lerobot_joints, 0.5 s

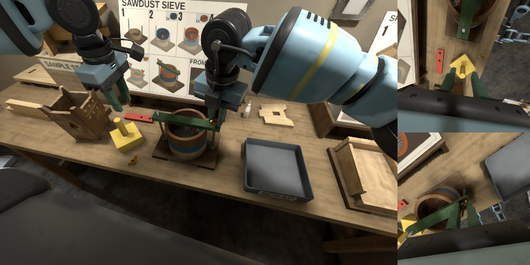R joints 124 2 -84 79 -88 97 -89, 504 57 938, 0 0 -100, -24 -97 0, 15. L joints -23 121 61 112 107 -86 -40, 468 318 970, 0 0 -100, -100 -6 0, 36. Torso joints 355. Base. Camera 205 21 1250, 60 17 -78, 28 -96 0
{"right_j1.pos": 124.0, "right_j2.pos": 2.0, "right_j3.pos": -83.7, "right_j4.pos": 79.0, "right_j5.pos": -88.2, "right_j6.pos": 96.8, "right_j7.pos": -88.6, "right_grip.pos": 14, "left_j1.pos": -23.0, "left_j2.pos": 120.8, "left_j3.pos": 61.0, "left_j4.pos": 111.6, "left_j5.pos": 107.5, "left_j6.pos": -86.2, "left_j7.pos": -39.5, "left_grip.pos": 33, "t1.pos": 355.2, "forward.pos": 0.0, "left.pos": 0.0, "turn_left.pos": 0.0}

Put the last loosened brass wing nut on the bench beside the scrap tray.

{"right_j1.pos": 125.7, "right_j2.pos": 1.4, "right_j3.pos": -82.2, "right_j4.pos": 77.7, "right_j5.pos": -86.8, "right_j6.pos": 98.7, "right_j7.pos": -101.7, "right_grip.pos": 0, "left_j1.pos": -23.0, "left_j2.pos": 120.8, "left_j3.pos": 61.0, "left_j4.pos": 111.6, "left_j5.pos": 107.5, "left_j6.pos": -86.2, "left_j7.pos": -39.5, "left_grip.pos": 33, "t1.pos": 355.2, "forward.pos": 0.0, "left.pos": -0.1, "turn_left.pos": 0.0}
